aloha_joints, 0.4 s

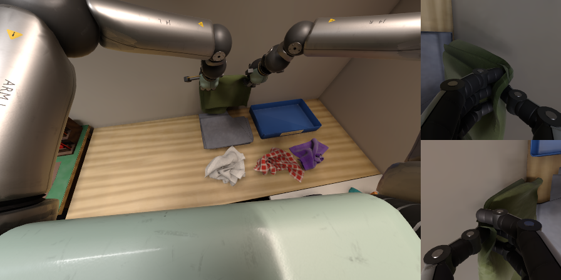R joints 116 44 -124 102 -45 -17 -41, 710 -246 1067, 66 6 -75, -75 -6 -66, 3, tips 0 -10 143, 23 -7 141, 0 11 147, -23 3 145. L joints 112 -2 -115 82 -67 -17 -1, 691 -40 1071, 67 6 -74, 74 5 67, 3, tips 0 18 144, 23 5 144, 0 -3 146, -23 1 144. Torso joints 772. Base. Head -5 58. Camera 126 -10 1483, 52 -4 -85, -9 -100 0
[1.955, -0.034, -2.015, 1.435, -1.161, -0.296, -0.026, 0.03, 0.000, 0.018, 0.144, 0.023, 0.005, 0.144, 0.000, -0.003, 0.146, -0.023, 0.001, 0.144, 2.032, 0.773, -2.169, 1.778, -0.778, -0.301, -0.716, 0.02, 0.000, -0.010, 0.143, 0.023, -0.007, 0.141, 0.000, 0.011, 0.147, -0.023, 0.003, 0.145, 0.772, 0.000, 0.000, 0.000, -0.086, 1.014]

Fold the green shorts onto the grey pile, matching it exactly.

[1.954, -0.032, -2.017, 1.439, -1.159, -0.302, -0.023, 0.00, 0.000, -0.006, 0.132, 0.023, 0.014, 0.139, 0.000, 0.012, 0.139, -0.023, 0.010, 0.139, 2.030, 0.775, -2.169, 1.779, -0.776, -0.306, -0.715, 0.00, 0.000, 0.011, 0.131, 0.023, -0.010, 0.140, 0.000, -0.006, 0.140, -0.023, -0.009, 0.140, 0.772, 0.000, 0.000, 0.000, -0.086, 1.014]
